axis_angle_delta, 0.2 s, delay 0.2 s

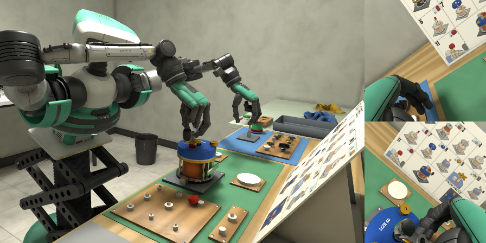R 589 -60 149, -6 3 -100, 99 11 -6, 13, tips 16 32 124, 25 59 125, 7 61 126, -10 43 56, -22 42 51. L 637 235 131, 0 0 -100, -100 -9 0, 29, tips 15 -24 124, 24 -69 125, 6 -69 125, -10 -40 66, -22 -40 59. Base. Camera 923 -683 356, -49 83 -25, 85 52 5

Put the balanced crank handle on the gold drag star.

right position: -0.1 -0.3 0.0; rotation: -0.56 0.63 0.54 0.2; gripper: 0.0; thumb: 0.4 1.9 -0.6; index: -0.4 -1.6 -0.7; middle: 0.0 -0.9 -0.3; ring: 0.0 0.0 0.0; little: 0.0 0.0 0.0
left position: -0.1 0.0 0.1; rotation: 0.19 -0.98 -0.01 0.1; gripper: 2.9; thumb: 0.0 0.1 0.1; index: 0.0 0.0 0.0; middle: -0.1 0.0 0.1; ring: 0.0 0.0 0.0; little: 0.1 0.0 -0.1
base: 0.0 0.0 0.0
